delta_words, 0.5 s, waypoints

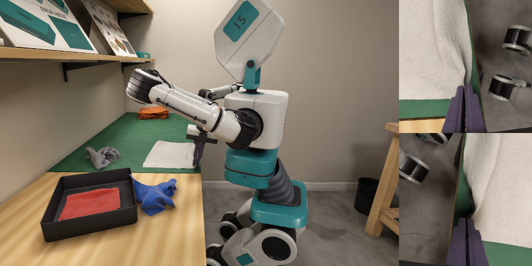R -9 417 1142, -17 98 -11, -99 -17 -1, 2. L -6 418 876, -18 98 12, 98 17 2, 3. Base. Camera 443, 1 31 95, 100 -2 0

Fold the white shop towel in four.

R down 1 tipaway 0 open 16 L down 1 open 15 B500500500
